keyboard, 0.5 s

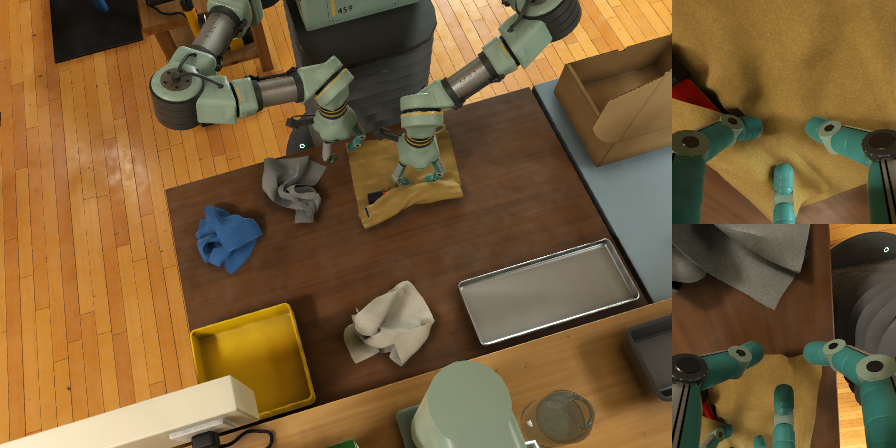R -75 1090 692, 1 100 1, 41 -1 91, 39, tips 0 -28 147, 24 13 147, -24 13 146. L 99 1131 641, 0 100 0, -10 0 99, 43, tips 0 29 147, 25 -14 147, -27 -16 146. Base. Camera 1953, -7 91 42, 100 7 0

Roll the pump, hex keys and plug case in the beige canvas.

L> a1 r7 w4 x1 index -1 0 0 middle 2 2 1
